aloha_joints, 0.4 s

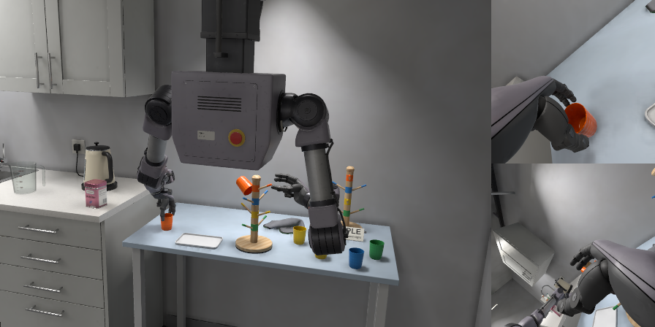R joints -17 13 120 109 -51 3, 368 -67 1141, -11 99 13, 98 9 17, 69, tips 15 5 124, 24 89 125, 5 89 125, -11 40 66, -27 38 59. L joints 26 24 50 36 -43 -24, 574 492 869, 0 0 -100, -100 2 0, 68, tips 15 -6 124, 24 -88 126, 5 -88 125, -11 -40 67, -27 -38 60. Torso joints 616. Base. Camera -1187 -405 1568, 94 28 -22, 29 -96 3
[0.452, 0.416, 0.866, 0.636, -0.758, -0.416, 0.70, 0.015, -0.006, 0.124, 0.024, -0.088, 0.126, 0.005, -0.088, 0.125, -0.011, -0.040, 0.067, -0.027, -0.038, 0.060, -0.298, 0.234, 2.091, 1.897, -0.893, 0.047, 0.72, 0.015, 0.005, 0.124, 0.024, 0.089, 0.125, 0.005, 0.089, 0.125, -0.011, 0.040, 0.066, -0.027, 0.038, 0.059, 0.616, 0.000, 0.000, 0.000]

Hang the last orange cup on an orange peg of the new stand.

[0.457, 0.414, 0.851, 0.641, -0.749, -0.425, 0.59, 0.015, -0.012, 0.124, 0.024, -0.083, 0.126, 0.005, -0.082, 0.125, -0.011, -0.040, 0.066, -0.027, -0.038, 0.060, -0.298, 0.234, 2.091, 1.897, -0.893, 0.047, 0.72, 0.015, 0.004, 0.124, 0.024, 0.088, 0.125, 0.005, 0.089, 0.125, -0.012, 0.041, 0.066, -0.027, 0.038, 0.060, 0.616, 0.000, 0.000, 0.000]
